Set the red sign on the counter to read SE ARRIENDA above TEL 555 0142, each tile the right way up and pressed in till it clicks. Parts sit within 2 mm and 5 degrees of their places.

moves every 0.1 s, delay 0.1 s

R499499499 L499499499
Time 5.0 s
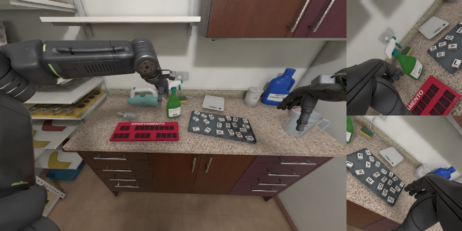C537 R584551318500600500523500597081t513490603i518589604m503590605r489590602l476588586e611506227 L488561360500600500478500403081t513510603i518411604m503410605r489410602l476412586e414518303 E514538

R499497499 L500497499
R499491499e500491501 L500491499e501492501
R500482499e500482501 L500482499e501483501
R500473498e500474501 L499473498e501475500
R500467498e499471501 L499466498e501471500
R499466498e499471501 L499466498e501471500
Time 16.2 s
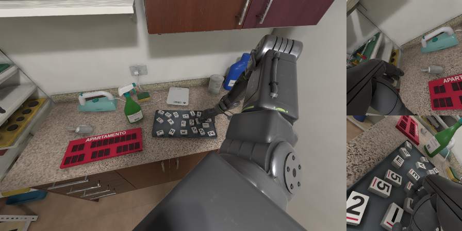C548 R551645365500600500400500503032t513509591i513570592m505537562r491534556l482533550e569534338 L387557296500600500567500426081t513510603i518411604m503410605r489410602l476412586e391515203 E459548

R502511500
R501512500e505513500
R500509499e506511499
hold
hold
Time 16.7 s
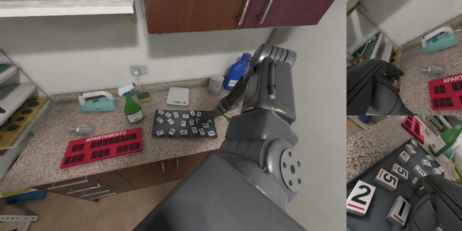C548 R552650366500600499400500500032t513509591i513570592m505537562r491534556l482533550e571539338 L387557296500600500567500426081t513510603i518411604m503410605r489410602l476412586e391515203 E459548

hold
hold
R500501498
R500503498e504505499
R500505498e507506497
R500505499e509507496
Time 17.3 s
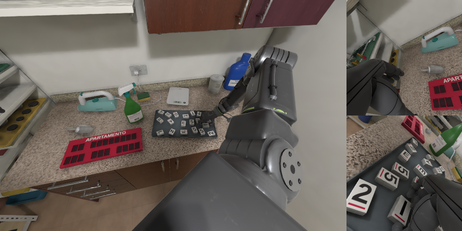C548 R552650366500600499400500500032t513509591i513570592m505537562r491534556l482533550e571540338 L387557296500600500567500426081t513510603i518411604m503410605r489410602l476412586e391515203 E459548

R500505499e507507497
R500504499e507507497
R500504498e507507497
R500505498e507508497
R500499499e499499500
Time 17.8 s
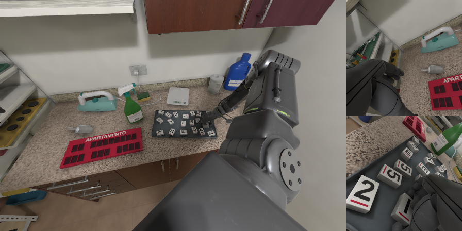C548 R551653366500600499400500500032t513509591i513570592m505537562r491534556l482533550e575543336 L387557296500600500567500426081t513510603i518411604m503410605r489410602l476412586e391515203 E459548

hold
hold
R500499499
hold
Rt499500500
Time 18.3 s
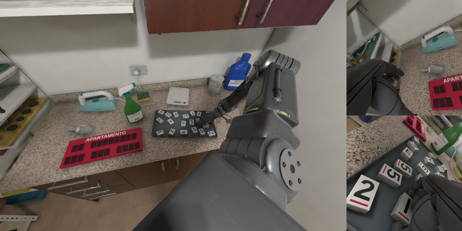C548 R551653366500600499400500500032t513509591i513570592m505537562r491534556l482533550e575543336 L387557296500600499567500426081t513510603i518411604m503410605r489410602l476412586e391515203 E459548

hold
R500497498501499500500
R500494498
R500493498
hold
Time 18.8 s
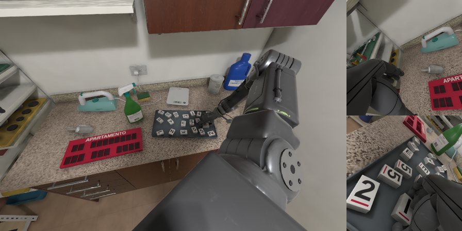C548 R551652366500600500400500499032t512509591i513570592m505537562r491534556l482533550e575542336 L387557296500600500567500426081t513510603i518411604m503410605r489410602l476412586e391515203 E459548

hold
hold
hold
Rt501504499i501495500
hold
Ri501495500
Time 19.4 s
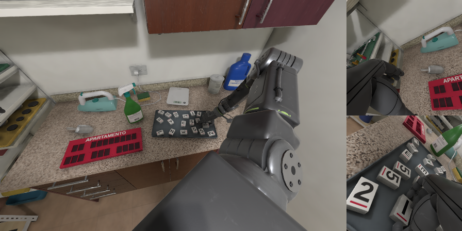C548 R551651366500600500400500499029t513511591i513567592m505537562r491534556l482533550e575541336 L387557296500600500567500426081t513510603i518411604m503410605r489410602l476412586e391515203 E459548

Rt500505500i500495500
Ri500495500
Rt500502500i500497499
Rt500508499i501492497m500500498r500500498l500500499
Rt501514496i502486494m500500497l501500498
Rt501515496i502486494r500500497
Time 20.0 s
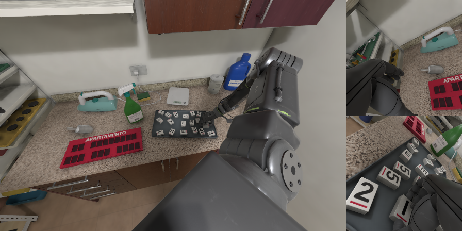C548 R552651366500600500400500499024t513514591i514563591m505537562r491534555l482533549e575541336 L387557296500600500567500426081t513510603i518411604m503410605r489410602l476412586e391515203 E459548

Rt502516496i503484494m500500497l501500498
Rr500500498l500500498
Rm500500497r500500498l500500498
Rt501516495r500500498l500500498
hold
Rm500500498r500500498l500501498
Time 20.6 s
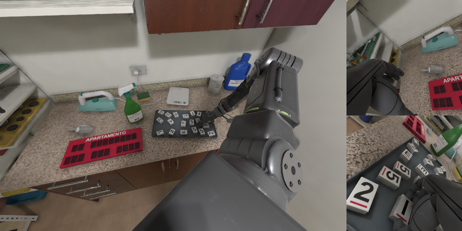C548 R552651366500600500400500499022t513515591i514563591m505537557r492534551l482533545e575541336 L387557296500600500567500426081t513510603i518411604m503410605r489410602l476412586e391515203 E459548

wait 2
Rm500500498r500501498l500501499
Re489498506
Re478496511
Re469496515
Re464498516
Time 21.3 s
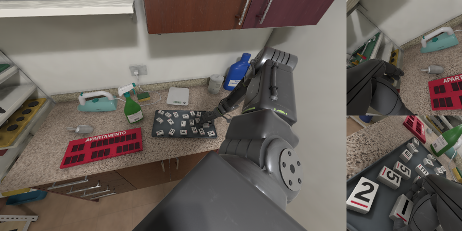C548 R551651366500600500400500499022t513515591i514563591m505537553r492534548l482535543e572541338 L387557296500600500567500426081t513510603i518411604m503410605r489410602l476412586e391515203 E459548

R499493499
R499484499e487487503
R493478497500502500500e501479495
R484477495500505500500e503476493
R467480491500509500500e499476494
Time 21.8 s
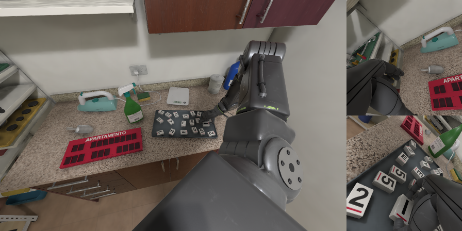C548 R551647365500600500400500500022t513515591i514563591m505537553r492534548l482535543e564537340 L388557296500600500567500426081t513510603i518411604m503410605r489410602l476412586e391515203 E459548

R452483489500513500500
R438487486500516500500
R431492485500518500500
R435495485500517500500
R447497487500515500500
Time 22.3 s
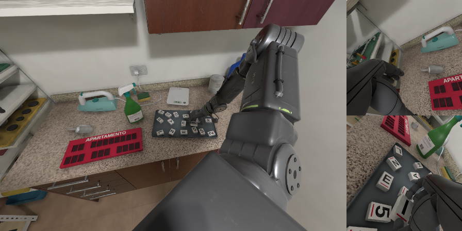C548 R528642361501600501402500521022t513515591i514563591m505537553r492534548l482535543e566528337 L387557296500600499567499426081t513510603i518411604m503410605r489410602l476412586e392515203 E459548

R457497488500512501500e570568469
R459498488499511501500
R450499487499512501500e543619462
R440500486500516500500
R430499486501519500500
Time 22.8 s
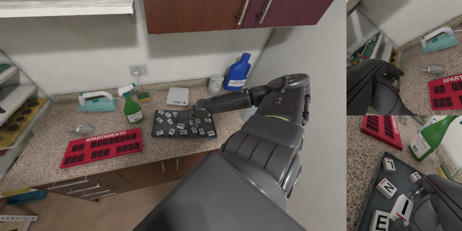C548 R508641356500600499408500539022t513515591i514563591m505537553r492534548l482535543e589555326 L387557296500600500567500426081t513510603i518411604m503410605r489410602l476412586e391515203 E459548

R425499485501520500500
R423499484501521500500
R423499482501520500500
R424498482501521500500
R425498482500520501500
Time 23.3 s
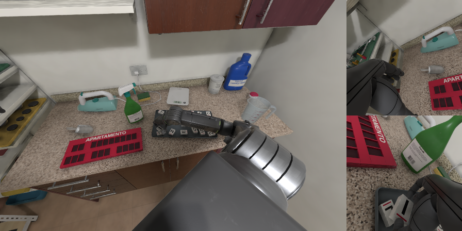C548 R477641350501600500423500564022t513515591i514563591m505537553r492534548l482535543e572601318 L387557296500600500567500426081t513510603i518411604m503410605r489410602l476412586e392515203 E459548

R427499482500519501500e418524504
R429499481500517501500e429484535
R432500482500517500500e431445561
R435501485500518500500e423423564
R437503489500520499500e413422544
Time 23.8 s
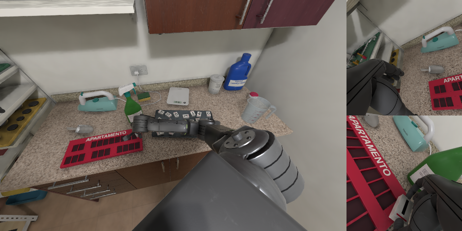C548 R446641342500600500442500582022t513515591i514563591m505537553r492534548l482535543e539606326 L388557296500600500567500426081t513510603i518411604m503410605r489410602l476412586e392515203 E459548

R435503490500521499500t502516495i502484495m500501499r500501499e406436516
R434503489500520500500e407454492
R438504488501518500500e417470475
R448505489501515501500e432480469
R462506491500511501500e449486471
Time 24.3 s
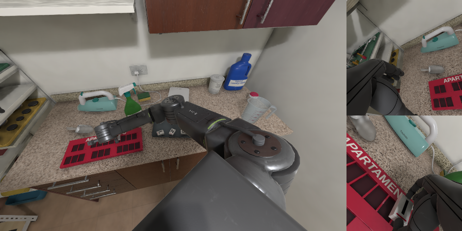C548 R419643337501600500468500595023t514515591i514563592m505538552r492535547l482535543e502581332 L388557296500600500567500426081t513510603i518411604m503410605r489410602l476412586e392515203 E459548

R477505494500507501500e465491478
R489503497e482495487
hold
hold
hold
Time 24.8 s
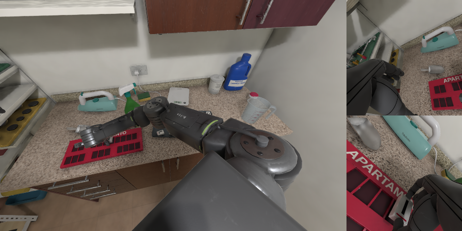C548 R410645335500600501476499597023t514515591i514563592m505538552r492535547l482535543e488577324 L388558296500600500567500426081t513510603i518411604m503410605r489410602l476412586e392515203 E459548

hold
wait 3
R504500500
hold
hold
R502499500
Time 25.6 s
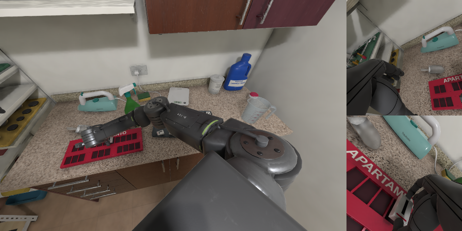C548 R410645335500600501475499597023t514515591i514563592m505538552r492535547l482535543e488577324 L388558296500600500567500426081t513510603i518411604m503410605r489410602l476412586e392515203 E459548

hold
hold
R501504501
R501509502499499500500
R501511502
R501509501
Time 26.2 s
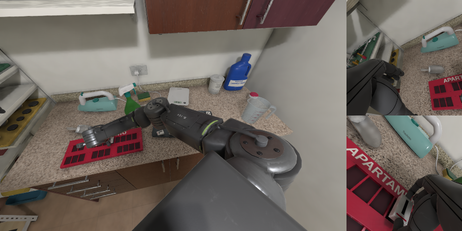C548 R410647335500600500475500597023t514515591i514563592m505538552r492535547l482535543e488578324 L388558296500600500567500426081t513510603i518411604m503410605r489410602l476412586e392515203 E459548

R501508500
R502508500
R502508500
R502507500
R501506500
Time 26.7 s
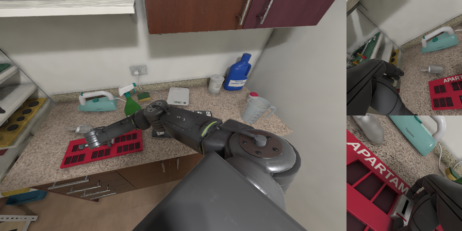C548 R410650336500600500474500597023t514515591i514563592m505538552r492535547l482535543e488580323 L388557296500600500567500426081t513510603i518411604m503410605r489410602l476412586e392515203 E459548

hold
R501505500
hold
hold
R501501500t501508498i501491497
R501498500t500500501i500499500
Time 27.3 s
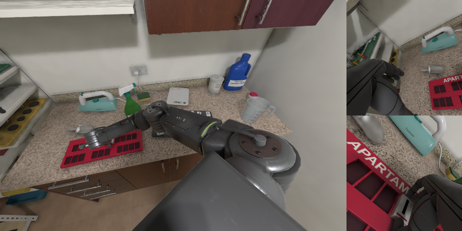C548 R410651336500600500475500597023t514515590i514563592m505538552r492535547l482535543e487581323 L387558296500600500567500426081t513510603i518411604m503410605r489410602l476412586e391515204 E459548

R501497500t500499500i500501500
Rt499498500i500502500
R502497500t500498499i500502500
R502495500t500497500i500503500
R502489500t499494502i499505500m500499504r500500502l500500501
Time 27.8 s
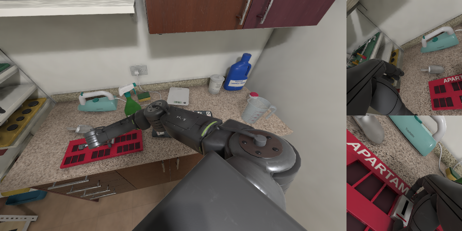C548 R410650335500600500474500597027t513512590i514565592m505538552r492535547l482535543e488580323 L388558296500600500567500426081t513510603i518411604m503410605r489410602l476412586e392515203 E459548

R503482500t499496502m500500505r500499503l500499504e501489507
R513479501500503500500t499498500m500500505r500498504e505481514
R526480503500508500500t500500499m500500505r500499505l500499502e512474520
R544485507500514500500m500499504l500500501e519470525
R559491511500519500500m500499504l500500501e524464527
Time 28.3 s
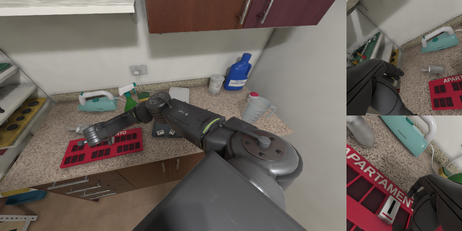C548 R415643336500600500479500598033t512508591i513570592m505537559r492534552l482533547e490574327 L388557296500600500567500426081t513510603i518411604m503410605r489410602l476412586e392515203 E459548

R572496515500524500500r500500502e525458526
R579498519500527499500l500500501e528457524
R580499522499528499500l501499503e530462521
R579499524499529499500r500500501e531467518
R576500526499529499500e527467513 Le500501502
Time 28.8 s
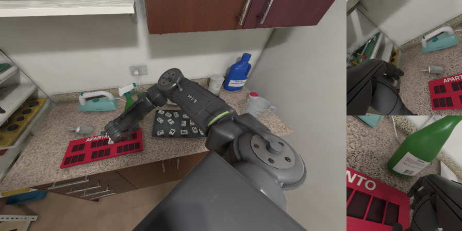C548 R444642344499600500513500599032t513508591i513570592m505537562r492534555l482533549e501559338 L388558296500600500567500426081t513510603i518411604m503410605r489410602l476412586e392515203 E459548

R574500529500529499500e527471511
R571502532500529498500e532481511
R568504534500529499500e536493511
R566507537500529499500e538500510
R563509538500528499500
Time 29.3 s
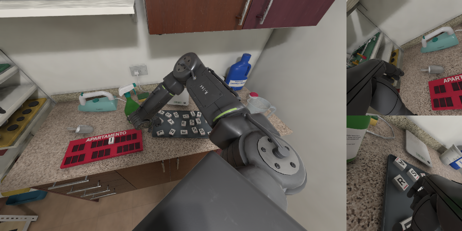C548 R473643357499600500552500585032t513508591i513570592m505537562r492534556l482533550e515548344 L388558296500600500567500426081t513510603i518411604m503410605r489410602l476412586e392515203 E459548

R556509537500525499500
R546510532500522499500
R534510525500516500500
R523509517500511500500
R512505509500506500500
